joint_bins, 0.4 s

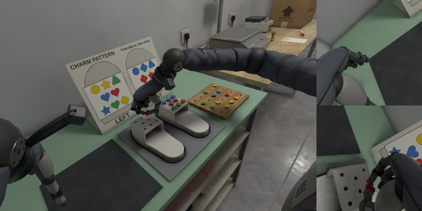R joints 86 23 -77 91 72 -66 23, 581 28 100, 2 2 -100, 69 72 3, 7, tips 18 31 106, 18 61 108, 6 44 65, -10 41 59, -22 41 53. L joints 95 80 -72 119 79 -81 40, 482 356 174, 0 0 -100, -100 -2 0, 96, tips 15 12 123, 21 -103 125, 4 -106 126, -13 -107 121, -28 -104 102. Torso joints 598. Camera 158 303 491, 64 -50 -58, -67 -74 -10

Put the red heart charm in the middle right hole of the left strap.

125 129 128 128 130 131 121 7 128 128 128 128 128 128 128 128 128 128 128 128 128 128 128 128 128 128 128 128 128 128 255 128 128 128 128 128 128 128 128 128 128 128 128 128 128 128 128
